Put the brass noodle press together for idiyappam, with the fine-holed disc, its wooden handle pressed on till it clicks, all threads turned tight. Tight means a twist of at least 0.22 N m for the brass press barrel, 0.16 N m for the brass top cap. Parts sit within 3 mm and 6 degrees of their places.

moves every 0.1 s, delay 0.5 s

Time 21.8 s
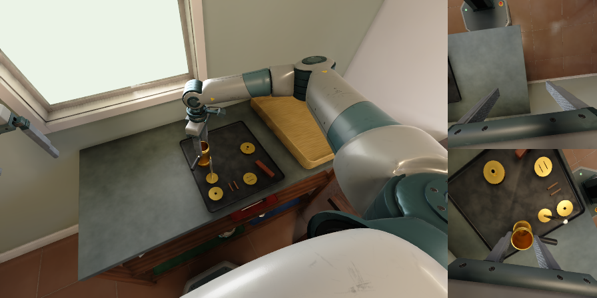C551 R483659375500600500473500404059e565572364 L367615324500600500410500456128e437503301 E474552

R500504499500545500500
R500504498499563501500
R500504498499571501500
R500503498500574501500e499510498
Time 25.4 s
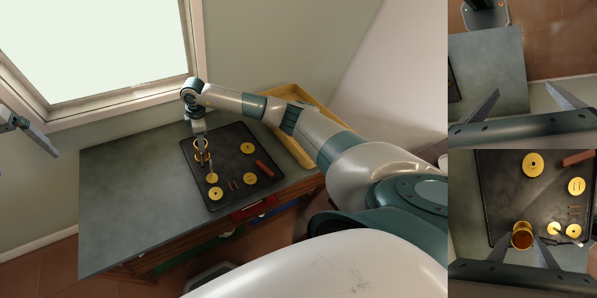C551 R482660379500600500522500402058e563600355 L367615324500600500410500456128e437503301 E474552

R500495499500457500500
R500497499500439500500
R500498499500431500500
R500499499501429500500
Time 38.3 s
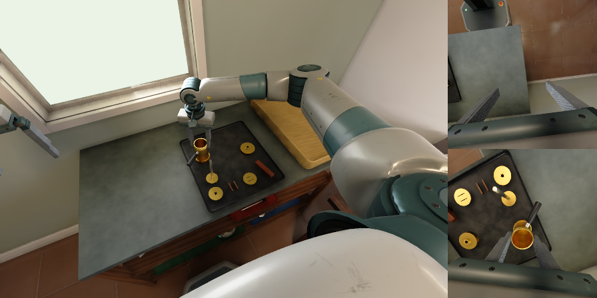C551 R481660379500600501406500534059e564579363 L367615325500600500410500456128e436503301 E474552

R500504498500572500500
R500504498500573501500
R500504498500573501500
R500504498500572501500
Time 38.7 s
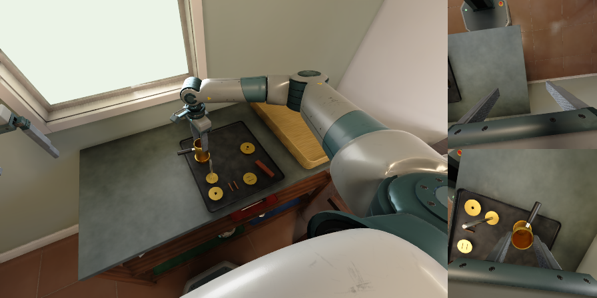C551 R481660379500600500459500591059e564583362 L367615325500600500410500456128e436503301 E474552

R500504498500572500500
R500504498499572500500
R500504498499572500500
R500504498499572500500
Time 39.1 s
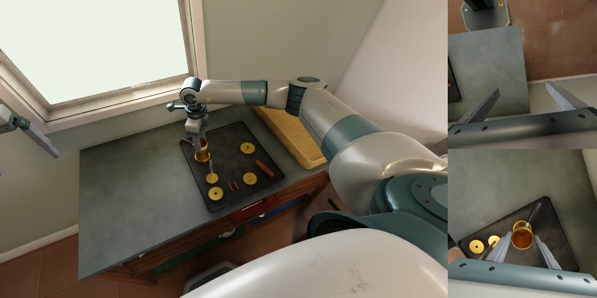C551 R481660379500600500537500593059e565587361 L367615325500600500410500456128e436503301 E474552

R500504498500572500500e497515494
R500504498500573500500e497515494
R501504499500573500500
R501504498500572501500
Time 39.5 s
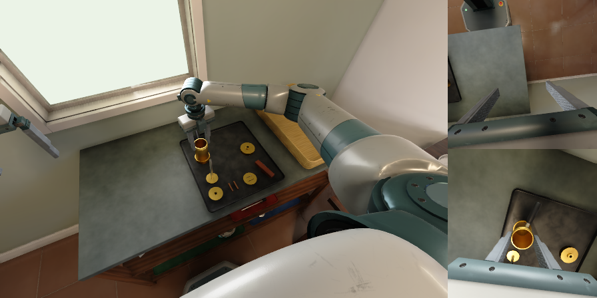C551 R481660379500600501593500538059e564591359 L367615325500600500410500456128e436503301 E474552

R500504498500569501500
R500504498500564501500
R500504498500550500500
R500504498500531500500
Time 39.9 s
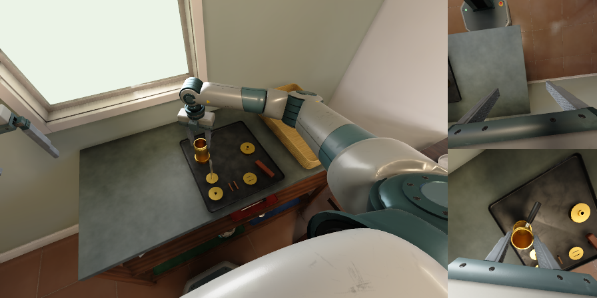C551 R481660379500600500591500460059e564595358 L367615325500600500410500456128e436503301 E474552

hold
hold
hold
hold
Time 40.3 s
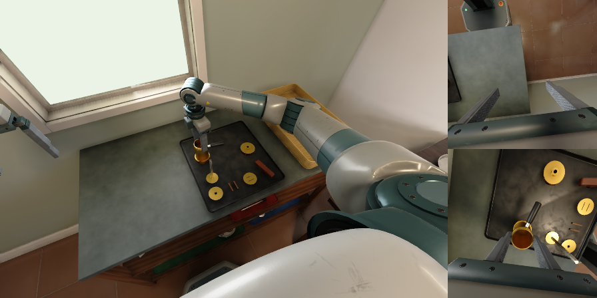C551 R481660379500600500539500408059e563600355 L367615324500600500410500456128e436503301 E474552

R500499498500500500511
R500495499500497500500
R500493499500479500500
R500490499500458500500
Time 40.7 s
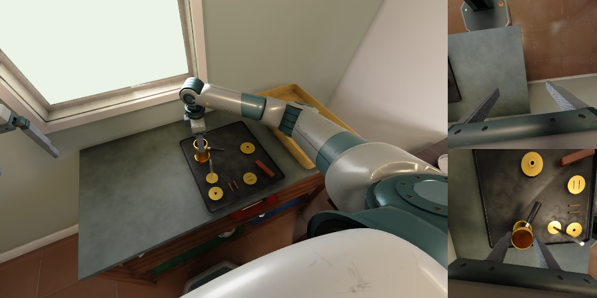C551 R481660379500600500521500402059e563601355 L367615325500600500410500456128e436503301 E474552

R500491498500441500500
R500492499500434500500
R500493499500432500500
R500493499500432500500
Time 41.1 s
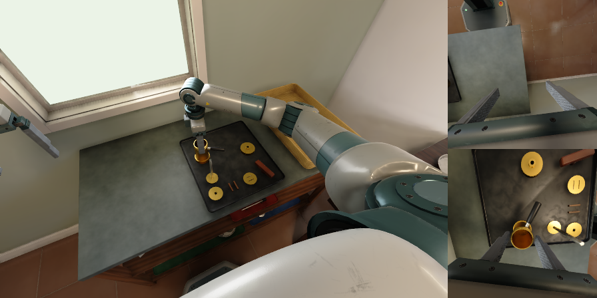C551 R481659378500600500526500403070e563600355 L367615324500600500410500456128e437503301 E474552

R500493499500432500500
R500493499500432500500
R500495499500431500500
R500497499500431500500
